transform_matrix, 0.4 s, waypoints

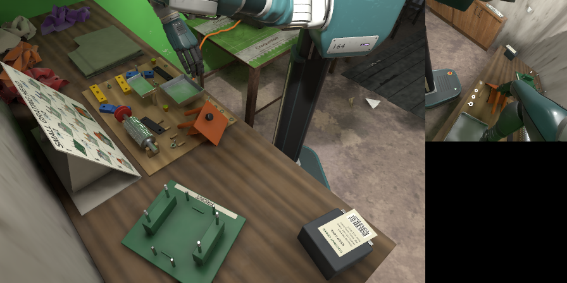R 20 -458 986, -6 3 -100, 84 54 -4, 96, tips 15 -12 123, 21 106 124, 4 106 125, -13 107 122, -28 104 102. Base. Camera 838 -437 1556, -64 4 -77, 8 100 -2
matrix: -0.542 0.839 -0.059 0.020 0.839 0.544 0.026 -0.458 0.054 -0.035 -0.998 0.986; gripper: 0.096; thumb: 0.015 -0.012 0.123; index: 0.021 0.106 0.124; middle: 0.004 0.106 0.125; ring: -0.013 0.107 0.122; little: -0.028 0.104 0.102
base: 0.000 0.000 0.000

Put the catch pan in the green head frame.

matrix: -0.577 0.817 0.002 0.027 0.817 0.577 0.002 -0.462 0.000 0.003 -1.000 0.973
